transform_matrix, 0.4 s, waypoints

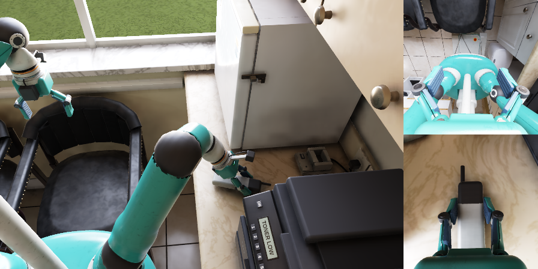R 283 -561 911, -19 -61 -77, -95 31 0, 46. L 371 -13 1189, 0 0 -100, 0 -100 0, 96. Camera -252 -362 1755, 67 -6 -74, -9 -100 0
right matrix: -0.236 -0.952 -0.195 0.283 -0.730 0.306 -0.612 -0.561 0.642 -0.002 -0.767 0.911; gripper: 0.046
left matrix: 1.000 0.000 -0.001 0.371 0.000 -1.000 0.000 -0.013 -0.001 0.000 -1.000 1.189; gripper: 0.096

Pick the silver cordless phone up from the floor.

right matrix: -0.237 -0.952 -0.194 0.284 -0.731 0.306 -0.610 -0.561 0.640 -0.003 -0.768 0.909; gripper: 0.036
left matrix: 1.000 0.000 0.000 0.371 0.000 -1.000 0.000 -0.013 0.000 0.000 -1.000 1.189
